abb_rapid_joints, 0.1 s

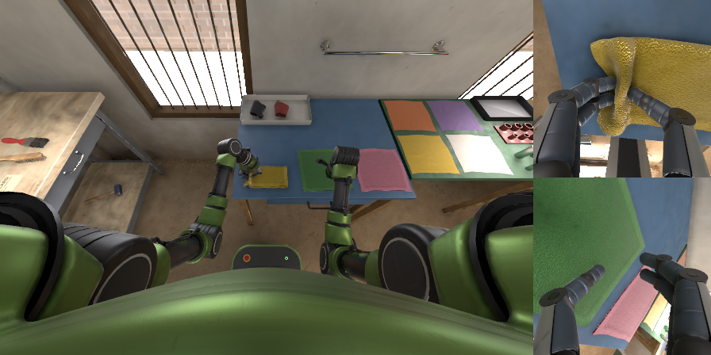R joints 9 -1 113 -1 -107 16, 542 -322 842, 64 -29 -71, 64 -30 71, 44, tips 0 -31 145, 12 30 147, -12 30 147. L joints -10 9 94 37 -94 105, 511 82 780, 0 4 -100, 0 -100 -4, 14, tips 0 15 142, 12 -16 144, -12 -16 144. Torso joints 589. Base. Head 0 63. Camera 96 0 1575, 45 0 -89, 0 -100 0
T_ROB_R: MoveAbsJ [8.8,-0.5,112.7,-1.3,-107.2,15.5], vmax, fine, tool0;
T_ROB_R: g_MoveTo 43.9;
T_ROB_R: Set_thumb [0.0,-30.8,145.4];
T_ROB_R: Set_index [11.5,30.1,146.5];
T_ROB_R: Set_middle [-11.5,30.2,146.5];
T_ROB_L: MoveAbsJ [-10.0,8.6,94.3,37.4,-94.1,105.5], vmax, fine, tool0;
T_ROB_L: g_MoveTo 14.2;
T_ROB_L: Set_thumb [0.0,15.2,141.8];
T_ROB_L: Set_index [11.5,-16.1,144.3];
T_ROB_L: Set_middle [-11.5,-16.2,144.0];
Set_torso [589.4];
Set_base [0.0,0.0,0.0];
Set_head [0.0,63.1];

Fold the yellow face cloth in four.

T_ROB_R: g_MoveTo 43.5;
T_ROB_R: Set_thumb [0.0,-30.6,145.3];
T_ROB_R: Set_index [11.5,30.6,146.5];
T_ROB_R: Set_middle [-11.5,29.9,146.5];
T_ROB_L: MoveAbsJ [-10.2,8.7,94.1,37.4,-93.9,105.6], vmax, fine, tool0;
T_ROB_L: g_MoveTo 18.8;
T_ROB_L: Set_thumb [0.0,18.6,144.5];
T_ROB_L: Set_index [11.5,-17.4,145.9];
T_ROB_L: Set_middle [-11.5,-17.6,145.7];
Set_base [0.1,-0.2,0.0];
Set_head [0.1,63.0];
